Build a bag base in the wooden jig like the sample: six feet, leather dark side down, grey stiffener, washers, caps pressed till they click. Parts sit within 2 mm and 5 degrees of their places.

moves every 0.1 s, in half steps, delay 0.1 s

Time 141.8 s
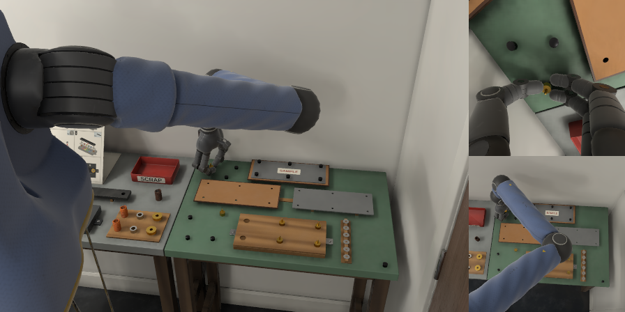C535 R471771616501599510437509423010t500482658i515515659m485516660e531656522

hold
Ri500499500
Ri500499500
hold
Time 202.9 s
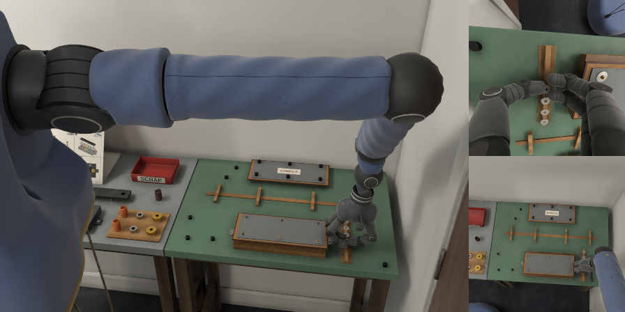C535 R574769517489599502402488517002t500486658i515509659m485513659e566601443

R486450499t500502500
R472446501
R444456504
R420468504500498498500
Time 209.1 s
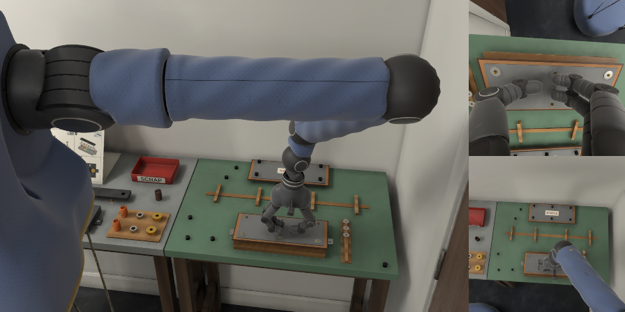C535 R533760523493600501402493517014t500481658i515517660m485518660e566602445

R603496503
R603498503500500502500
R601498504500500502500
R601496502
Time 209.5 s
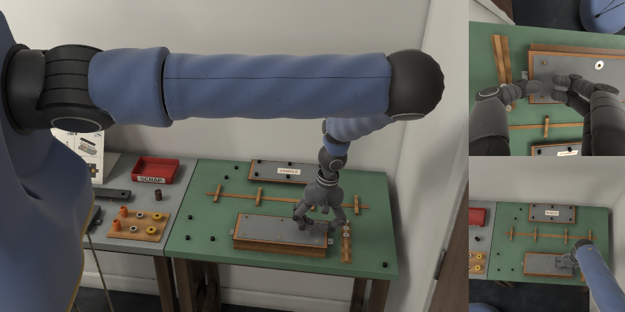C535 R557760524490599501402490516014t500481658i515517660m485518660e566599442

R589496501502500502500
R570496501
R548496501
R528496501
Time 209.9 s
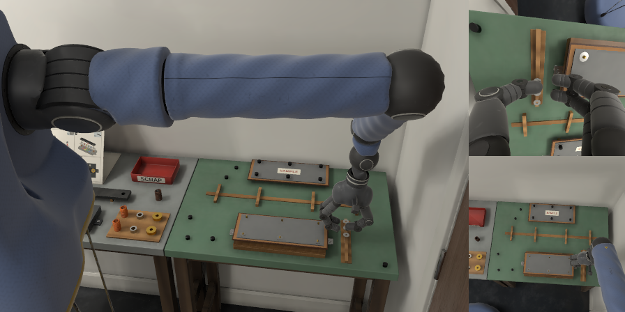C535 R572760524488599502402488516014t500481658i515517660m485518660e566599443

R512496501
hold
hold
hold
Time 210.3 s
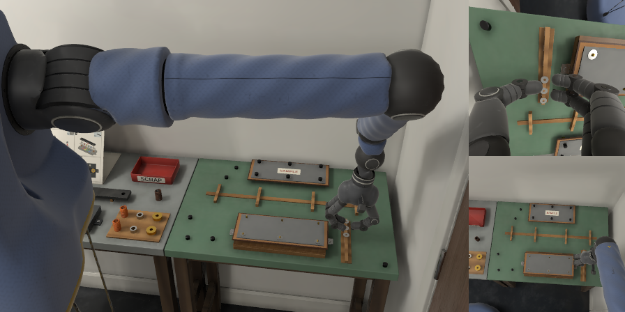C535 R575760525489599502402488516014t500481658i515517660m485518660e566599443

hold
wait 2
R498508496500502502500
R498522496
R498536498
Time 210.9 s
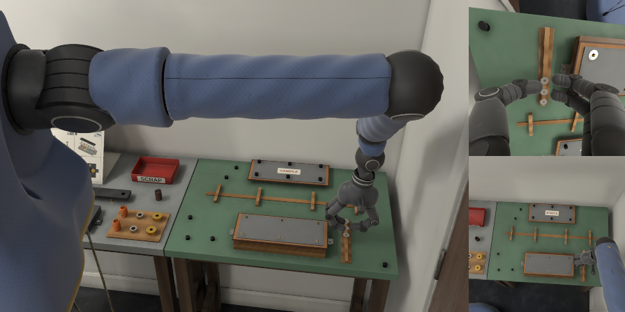C535 R575762524488599502402488517014t500481658i515517660m485518660e566600443

R498540498
R498532498
R498520498500500500500
R496508498
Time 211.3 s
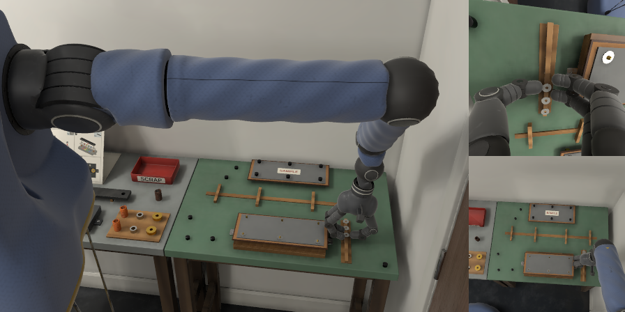C535 R575770524488599502402487517014t500481658i515517660m485518660e566604447

hold
hold
Rt500504500i500496500m500496500
Rt500505500i500495500m500495500
Rm500495500
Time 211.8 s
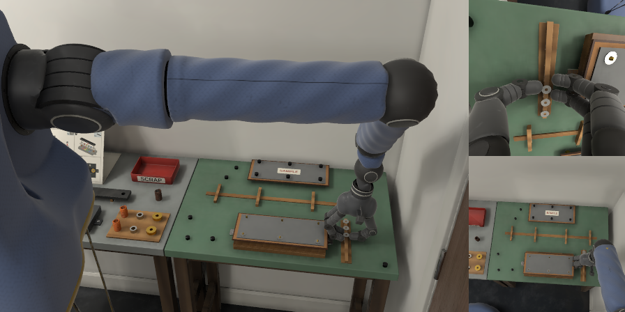C535 R575770524487599502402487517012t500482658i515516660m485517660e566605447

Rt500504500i500495500m500495500
Rt500498500i500495500m500500499
Ri500495500m500500499
Rt500501499i500500499m500498499
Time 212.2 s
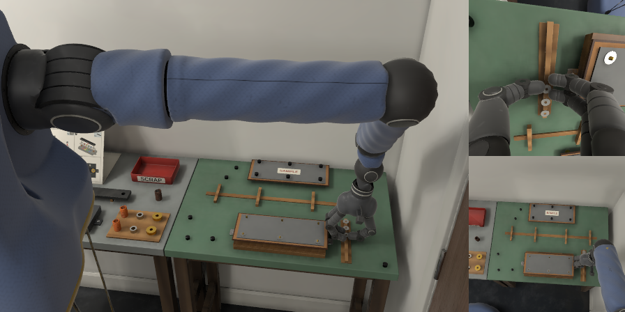C535 R575770524488599502402487517005t500484659i515511661m485514660e566605447

R500498498t500504498i500499498m500497499
Rt500504499
Ri500498499m500497499
Rt500501500
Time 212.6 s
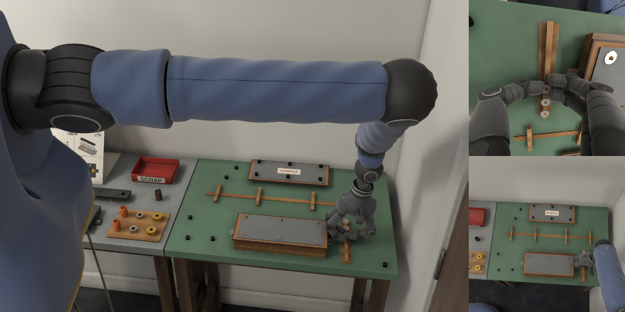C535 R575770524488599502402487517004t500486657i515511660m485513660e566605447

Ri500497498
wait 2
R498492498
R498486498
R498472498
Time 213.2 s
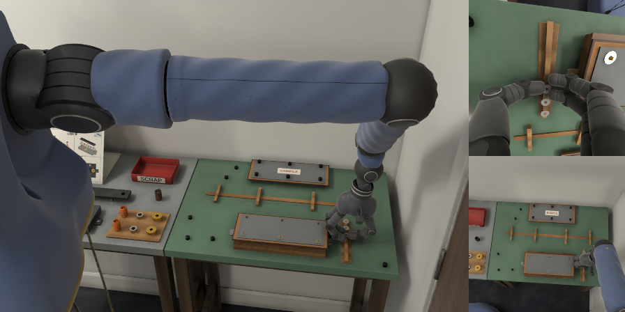C535 R575770524488599502402487517003t500486658i515511660m485513660e566605447

R496460498
R486450503500500498500t500502500m500497499
R471446511500500496500
R444454524497500494500
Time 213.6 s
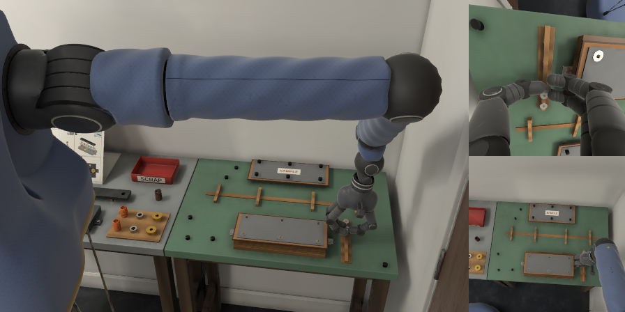C535 R574763525488599502402488517002t500486658i515509658m485512660e566601444

R423470532497500492500
R417484535499500492500
R427494532499500492500
R448496522497500494500
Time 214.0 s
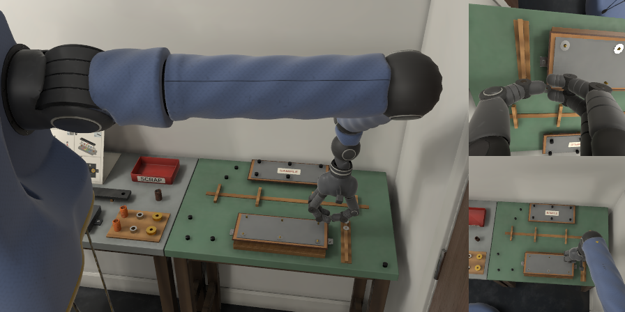C535 R561757531494600501402494517001t500486659i515508658m485512660e566601445

R467498511
R482496504
hold
hold
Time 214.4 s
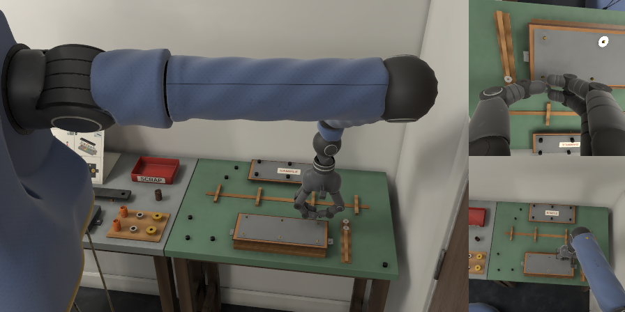C535 R553757534496600500401496517001t500486659i515508658m485512660e566604448

hold
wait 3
R501506492
R505514487
R506518483502500498500
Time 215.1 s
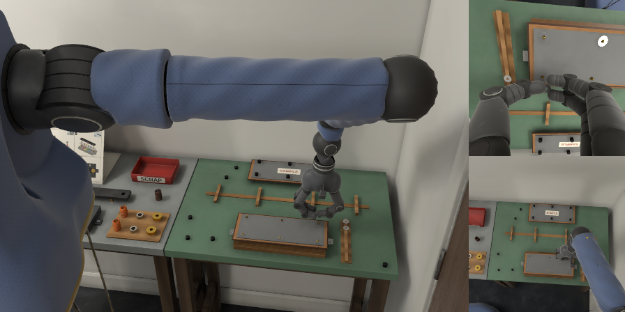C535 R553757534496600500401496517001t500486659i515508658m485512660e566604448

R505518485
R501516490
R497512494
R498510496
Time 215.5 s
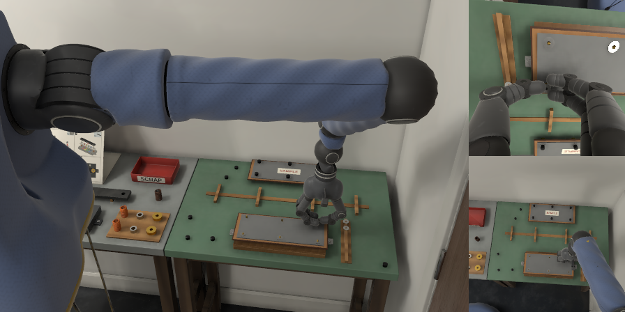C535 R555762532497600501401497517001t500486659i515508658m485512660e566604448

R498508498500500500500
hold
hold
hold
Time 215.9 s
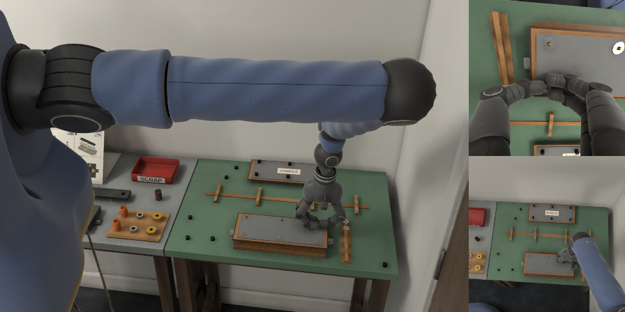C535 R555764531497600500401497517001t500487658i515508658m485512660e566606448

hold
Rt500501500m500499500
Rt500499500i500501500m500501500
Rt500497500i500502500m500502500
Rt500496500i500504500m500504500
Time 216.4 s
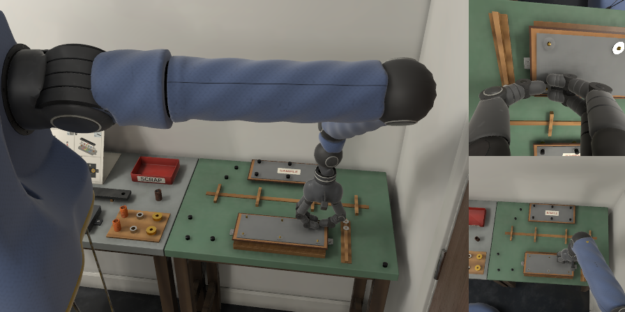C535 R555764531497600500401497517002t500486659i515509658m485513660e566606448

Rt500495500i500505500m500505500
Rm500503500
Rt500498500
hold
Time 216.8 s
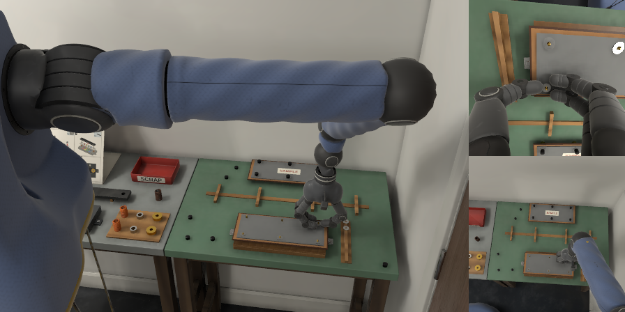C535 R555764531497600501401497517012t500481658i515514658m485517660e566606448

R500488498i500501500
R500480498i500502501
R510478499500500502500i500502501
R524484498i500502501
R550490499501500506500i500502501
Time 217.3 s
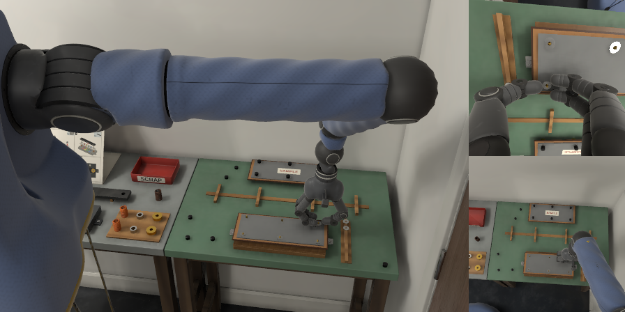C535 R556761531496600501401496517013t500481658i515515659m485517660e566604447

R570496501503500508500
R576496500503500508500
R568496499503500508500
R548496501
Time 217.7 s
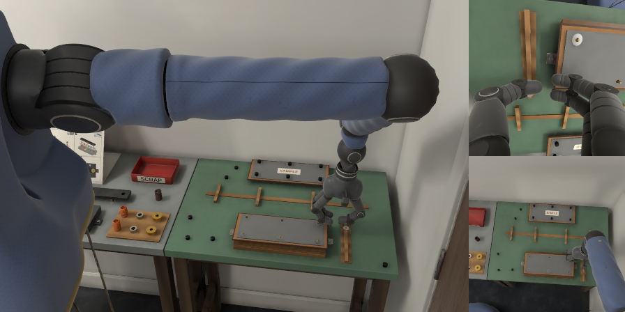C535 R569760532491600502402491517014t500481659i515517660m485517660e566603447

R528496501502498502500
hold
R502496498500500500500
hold
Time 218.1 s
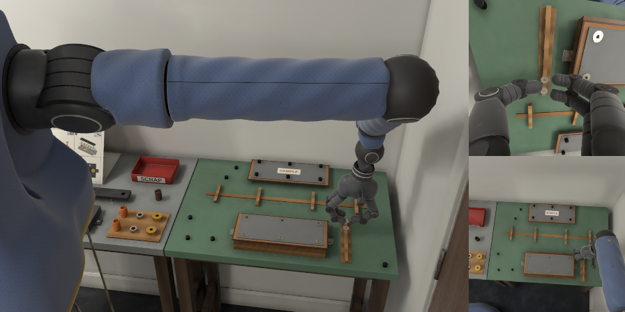C535 R576760532488599503402488516014t500481659i515517660m485517660e566603447

R498496498
hold
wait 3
R498508498
R498522498
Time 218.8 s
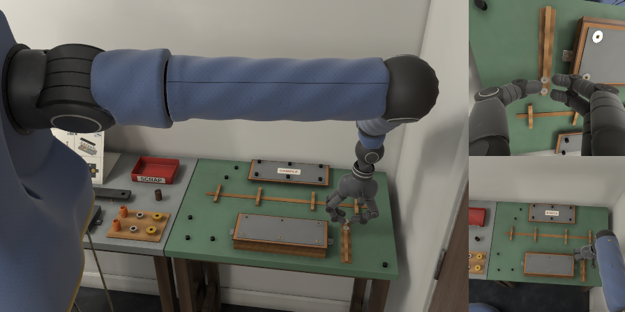C535 R576760532488599502402488516014t500481659i515517660m485517660e566603447

R496536498
R498540496
R498532496
R498520498
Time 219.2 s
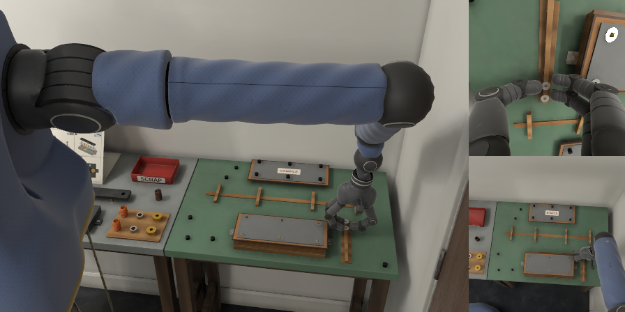C535 R576768532488599502402488516014t500481659i515517660m485517660e566608450

R500508498
hold
hold
Rt500505500i500496500m500496500
R498496498i500495500m500495500
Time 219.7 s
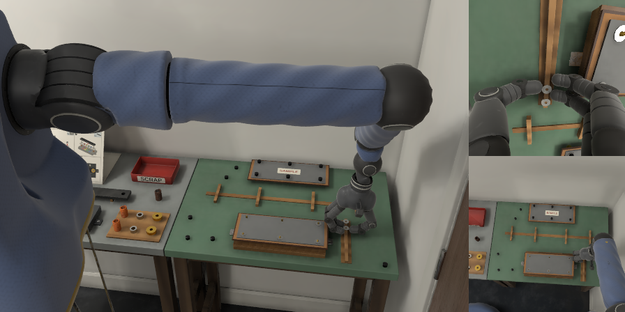C535 R576771532488599502402488516014t500481659i515517660m485517660e566609451

Rt500505500i500495500m500495500
Rt500499500i500495500m500500499
Ri500495500m500500499
Ri500499500
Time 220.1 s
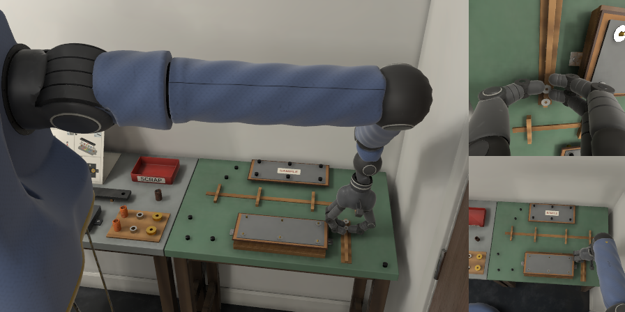C535 R576770532488599502402488516006t500485659i515512660m485514660e566609451

Rt500502499i500499499m500498500
Rt500504498i500499498m500497499
hold
Ri500498499m500497499
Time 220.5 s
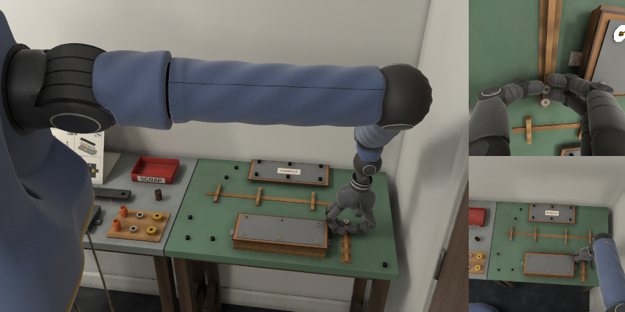C535 R576770532488599502402488516005t500485658i515511660m485513660e566609451

Rt500501500i500497499
hold
hold
R498492498
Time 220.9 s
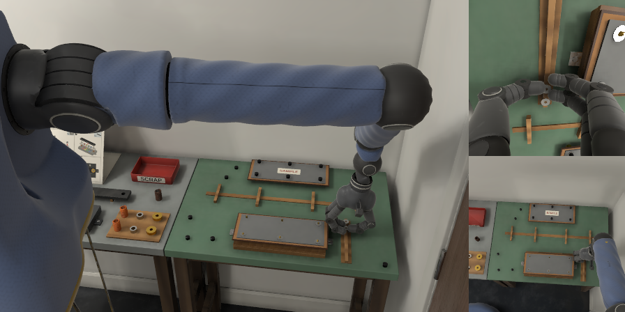C535 R576770532488599502402488516003t500486657i515511660m485513660e566609451

R498484498
R500472498
R498460498t500502500m500497499
R486450499
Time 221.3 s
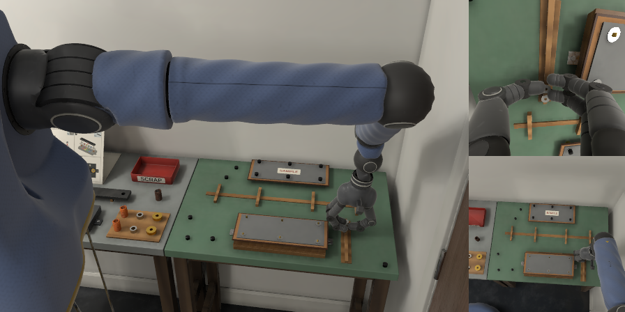C535 R577767532489599502402488516002t500486658i515509659m485512659e566608450

R470446503
R448454505500500498500t500502499i500499500
R426468506498500496500
R412484509498500496500
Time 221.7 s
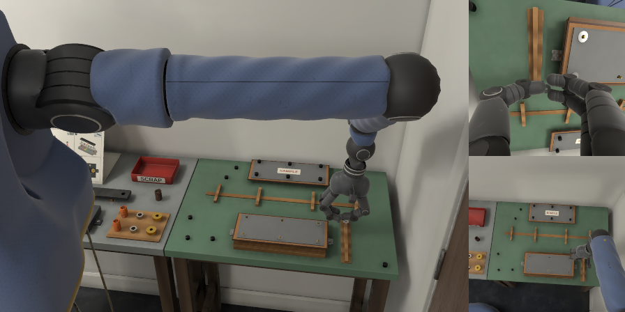C535 R569758533490599502402490516001t500486658i515508659m485512660e566602446

R407494510500500496500
R403498510500500496500
R403498510500500496500
R403498510498500496500
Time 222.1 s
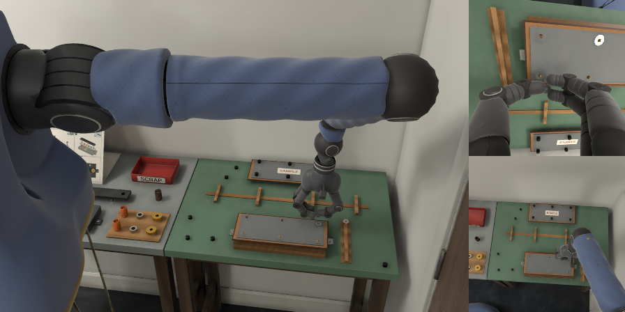C535 R550756535493600502402493516001t500486658i515508659m485512660e566603447

R405498510498500496500
R414496509500500496500
R430496505
R452496503500500498500
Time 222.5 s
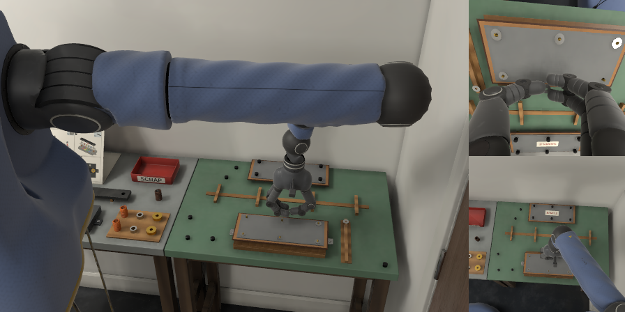C535 R531756538497600501401497516001t500486658i515508659m485512660e566609452

R470498501
R484498502
hold
hold
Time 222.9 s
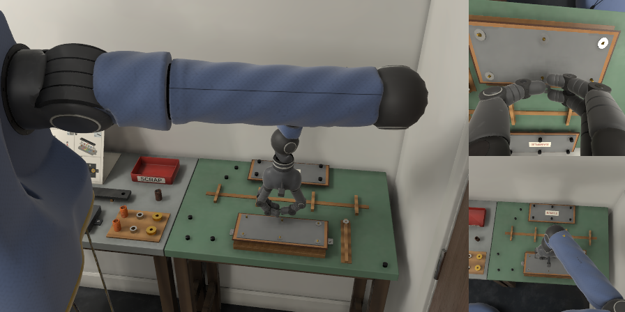C535 R526757538497600501401497516001t500486658i515508659m485512660e566612454

hold
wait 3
R505504487
R510512479
R508518481
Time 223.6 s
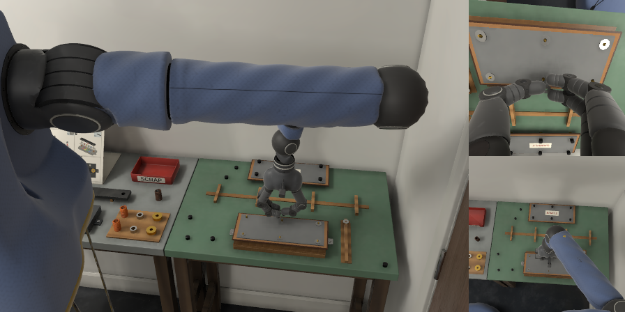C535 R527758537497600501401497516001t500486658i515508659m485512660e566611454

R501518492
R498516498
R498512498
R498510498
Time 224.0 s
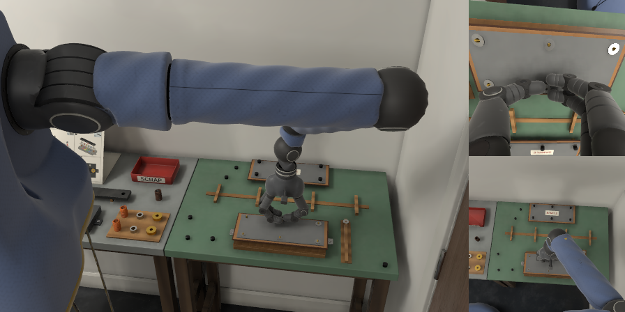C535 R528762536497600501401497516001t500486658i515508659m485512660e566612454

R498508498
R498504498
hold
hold
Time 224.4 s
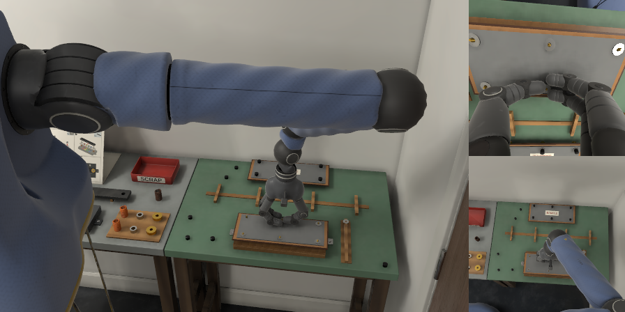C535 R528764536497600501401497516001t500486658i515508659m485512660e566613454

Rm500497499
Rt500501499i500502500m500499499
Rt500497500i500506501m500503500
Rt500495500i500509501m500505500
Rt500495501
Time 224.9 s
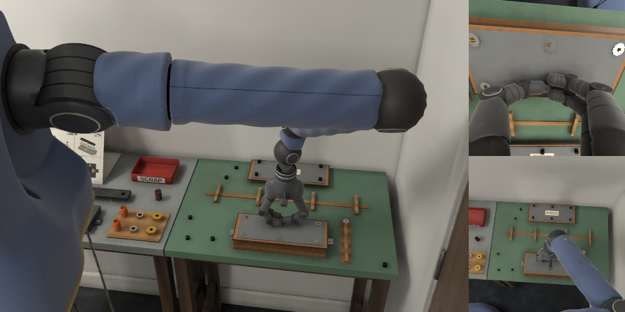C535 R528764536497600501401497516005t500485658i515511659m485513660e566613454

hold
hold
Ri500501500
R498494498
R498488498
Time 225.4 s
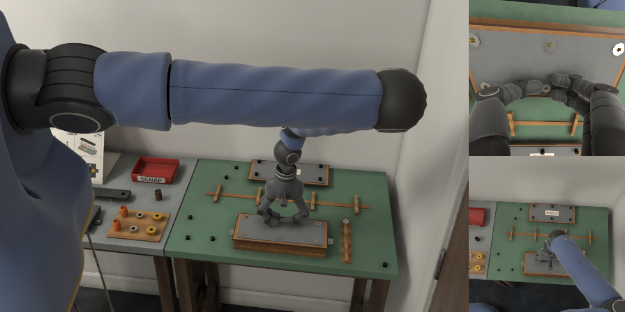C535 R528764536497600501401497516013t500481659i515517660m485517660e566613454

R500480498
R508478499
R522482500
R546490501500500502500
